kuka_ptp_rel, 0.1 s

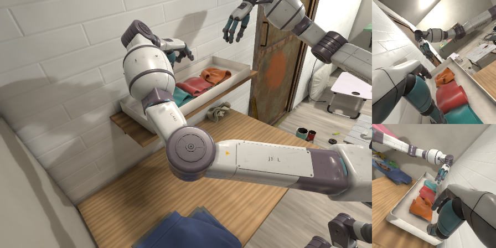R joints 127 16 -47 53 105 -96 -53, 862 -6 517, 10 22 -97, -13 97 20, 42, tips 21 27 153, 30 89 155, 5 90 155. L joints 136 56 -77 70 133 -80 -58, 803 350 493, 19 -28 -94, -19 93 -32, 84, tips 22 13 152, 22 -129 153, 8 -55 98. Torso joints 371. Base. Camera 48 755 844, 70 -36 -61, -53 -84 -11

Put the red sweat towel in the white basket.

R: GRIP(42.5)
L: PTP_REL {A1 -0.09, A2 0.09, A3 0.01, A4 0.26, A5 -0.02, A6 0.16, A7 0.07}
L: GRIP(83.2)
L: SET_thumb({thumb_x -0.2, thumb_y -1.5, thumb_z 0.0})
L: SET_index({index_x 0.1, index_y 2.3, index_z 0.0})
